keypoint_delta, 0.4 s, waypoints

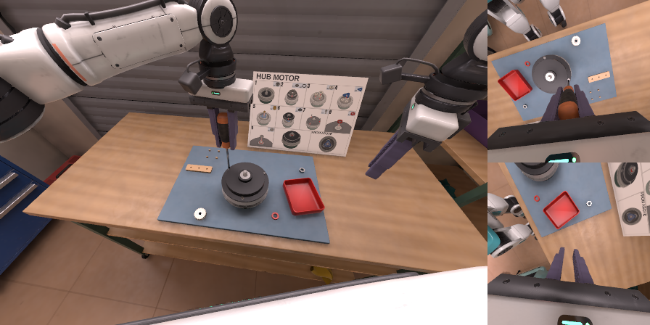R 311 299 241, 0 100 0, 61 1 79, 22. L -48 302 334, 0 100 0, -96 0 27, 29. Base. Head -8 49. Camera 509, 0 75 66, 100 0 0

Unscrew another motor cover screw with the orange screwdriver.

R500500500 L499502500527501482473501518 B500500500
